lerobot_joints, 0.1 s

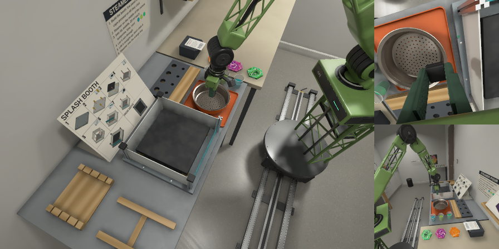R joints -5 39 118 0 23 34, 749 55 171, 0 0 -100, 48 88 0, 26. Torso joints 728. Base. Camera 916 703 938, -4 -53 -84, -100 5 2
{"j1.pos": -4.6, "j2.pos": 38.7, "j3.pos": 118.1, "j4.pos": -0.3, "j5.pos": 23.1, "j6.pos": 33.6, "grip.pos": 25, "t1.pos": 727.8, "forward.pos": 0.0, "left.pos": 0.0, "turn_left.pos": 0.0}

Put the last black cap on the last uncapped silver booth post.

{"j1.pos": -9.4, "j2.pos": 38.4, "j3.pos": 119.0, "j4.pos": 0.4, "j5.pos": 22.6, "j6.pos": 37.8, "grip.pos": 0, "t1.pos": 727.8, "forward.pos": 0.0, "left.pos": 0.0, "turn_left.pos": 0.0}
